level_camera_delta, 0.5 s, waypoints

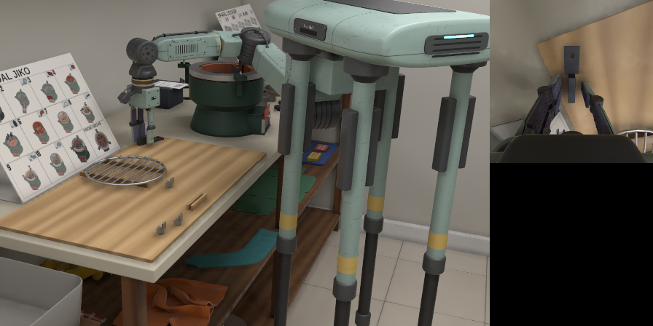R -273 573 1747, 0 100 0, 78 0 -63, 36. Base. Camera 606, 1 35 94, 100 -3 0

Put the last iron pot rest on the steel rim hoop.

R500500500500501500464
